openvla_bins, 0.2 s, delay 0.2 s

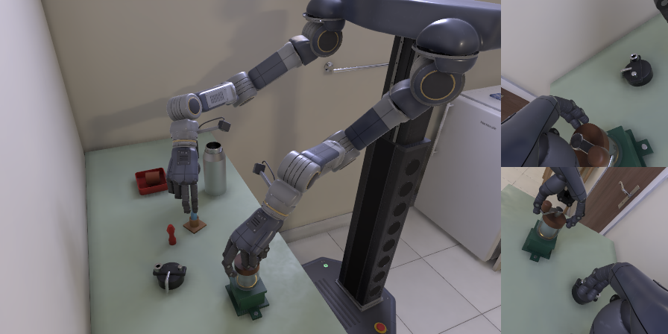R -150 85 921, -1 84 54, 5 54 -84, 54, tips 15 12 124, 24 81 125, 6 82 126, -10 40 66, -21 39 60. L -6 210 793, 0 84 55, 83 -30 46, 68, tips 15 -6 124, 23 -88 125, 6 -88 125, -10 -40 64, -22 -40 59. Base. Camera 1575, 1 -84 -54

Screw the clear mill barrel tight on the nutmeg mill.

128 128 128 128 128 128 143 128 128 128 128 128 128 128 128 128 128 128 128 128 128 128 128 128 128 129 62 85 179 128 128 128 128 128 128 128 128 128 128 128 128 128 128 128 128 128 128
